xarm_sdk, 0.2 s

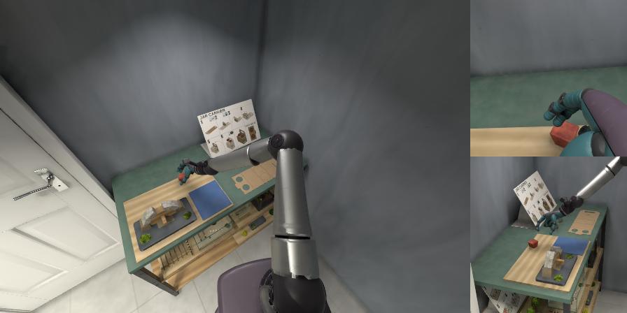R 612 335 140, -12 67 -73, 98 17 0, 71, tips 15 4 124, 23 90 125, 7 90 125, -10 40 66, -22 40 58. Camera 24 142 839, 70 -11 -71, -15 -99 0
arm.set_servo_cartesian([612.4, 334.7, 140.1, -179.7, -42.7, 99.9])
arm.set_gripper_position(625)
arm.move_thumb(15.0, 4.1, 124.2)
arm.move_index(23.4, 89.7, 125.4)
arm.move_middle(6.7, 89.9, 125.2)
arm.move_ring(-9.8, 40.3, 65.6)
arm.move_little(-21.6, 39.6, 58.4)

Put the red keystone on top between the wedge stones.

arm.set_servo_cartesian([667.1, 324.7, 117.9, -180.1, -42.0, 91.7])
arm.set_gripper_position(628)
arm.move_thumb(15.5, 3.5, 124.1)
arm.move_index(23.4, 89.9, 125.4)
arm.move_middle(6.6, 90.0, 125.2)
arm.move_ring(-9.8, 40.4, 65.5)
arm.move_little(-21.6, 39.7, 58.3)
